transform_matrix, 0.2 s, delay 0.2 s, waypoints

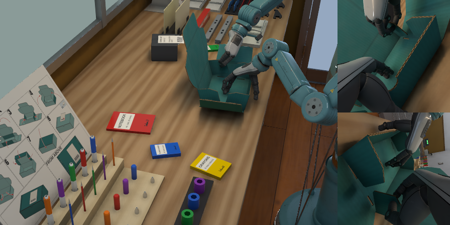R 536 -128 54, 51 -4 -86, 7 100 0, 0, tips 17 38 106, 19 51 108, 6 45 63. L 444 11 18, 1 11 -99, -95 32 3, 96, tips 16 8 123, 22 -106 124, 4 -107 125. Base. Camera 471 1474 879, 14 -82 -55, -99 -17 1
right matrix: -0.855 0.070 0.513 0.536 0.060 0.998 -0.035 -0.128 -0.514 0.001 -0.858 0.054; gripper: 0.000; thumb: 0.017 0.038 0.106; index: 0.019 0.051 0.108; middle: 0.006 0.045 0.063
left matrix: -0.321 -0.947 0.006 0.444 -0.941 0.320 0.110 0.011 -0.106 0.030 -0.994 0.018; gripper: 0.096; thumb: 0.016 0.008 0.123; index: 0.022 -0.106 0.124; middle: 0.004 -0.107 0.125
base: 0.000 0.000 0.000

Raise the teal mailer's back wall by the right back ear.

right matrix: -0.790 0.070 0.609 0.525 0.057 0.998 -0.040 -0.126 -0.611 0.003 -0.792 0.040; thumb: 0.020 0.053 0.096; index: 0.023 0.034 0.095
left matrix: -0.323 -0.944 -0.071 0.441 -0.940 0.312 0.136 0.015 -0.106 0.111 -0.988 0.000; thumb: 0.017 0.007 0.123; middle: 0.005 -0.104 0.127
